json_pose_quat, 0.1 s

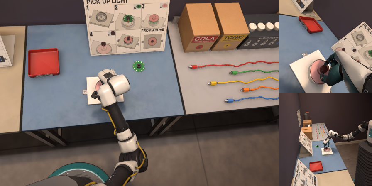R 502 -370 75, 0 1 -100, 98 21 0, 19, tips 14 24 124, 16 70 126, 7 45 63, -10 42 56, -22 41 51. Base. Camera 82 -281 1075, 31 -22 -92, -32 -94 12
{"arm": {"position": [0.502, -0.370, 0.075], "rotation": [0.003, -0.629, -0.778, -0.001], "gripper": 0.019, "thumb": [0.014, 0.024, 0.124], "index": [0.016, 0.070, 0.126], "middle": [0.007, 0.045, 0.063], "ring": [-0.010, 0.042, 0.056], "little": [-0.022, 0.041, 0.051]}, "base": [0.000, 0.000, 0.000]}

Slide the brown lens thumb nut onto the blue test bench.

{"arm": {"position": [0.503, -0.369, 0.075], "rotation": [0.002, -0.787, -0.617, 0.000], "thumb": [0.015, 0.023, 0.124], "middle": [0.007, 0.044, 0.068], "ring": [-0.010, 0.040, 0.061], "little": [-0.022, 0.039, 0.055]}}
